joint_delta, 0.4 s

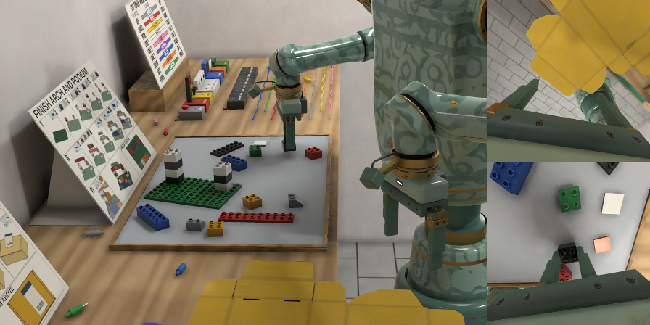R joints -45 36 34 125 80 -104 46, 167 -473 47, 1 -1 -100, -27 -96 1, 31. L joints 44 75 -54 133 105 -106 88, 318 320 168, 0 0 -100, -1 -100 0, 110. Torso joints 385. Base. Camera 905 1207 736, -32 -87 -37, -93 36 -6

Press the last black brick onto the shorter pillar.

R656641352521578413841469 L498499499498497502498500 T501 B500500500
